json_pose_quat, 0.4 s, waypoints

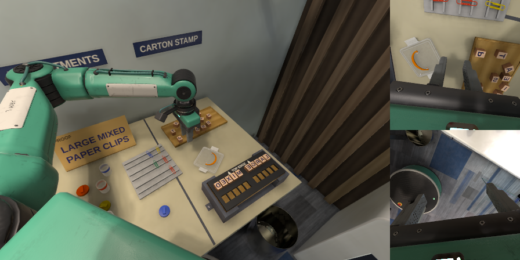R 346 -531 307, 0 0 -100, 0 -100 0, 110. L 515 215 97, 0 -1 -100, 60 80 -1, 30. Base. Head 22 45. Camera 128 29 561, 65 26 -71, 37 -93 0
{"right": {"position": [0.346, -0.531, 0.307], "rotation": [0.001, -1.000, 0.000, 0.001], "gripper": 0.110}, "left": {"position": [0.515, 0.215, 0.097], "rotation": [0.000, 0.316, 0.949, -0.005], "gripper": 0.030}, "base": [0.000, 0.000, 0.000], "head": [0.377, 0.792]}

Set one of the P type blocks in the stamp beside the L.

{"right": {"position": [0.346, -0.530, 0.307], "rotation": [0.001, -1.000, 0.000, 0.000]}, "left": {"position": [0.548, 0.264, 0.051], "rotation": [0.000, 0.312, 0.950, -0.005]}, "head": [0.374, 0.792]}
